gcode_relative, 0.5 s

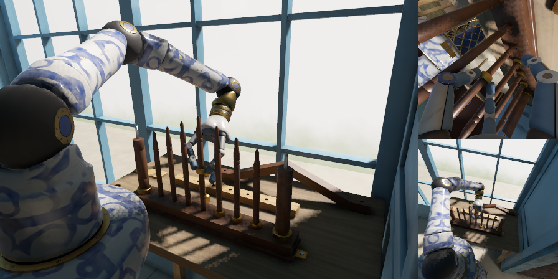R 431 -26 156, -73 -9 -67, 43 -83 -36, 60, tips 0 -24 146, 62 36 147, -13 13 146. Base. Camera -115 -400 473, 79 51 -34, 53 -85 -4

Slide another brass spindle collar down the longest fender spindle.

G91 G1 X0.7 Y0.1 Z-76.1 A0.0 B0.0 C0.0 S44.7
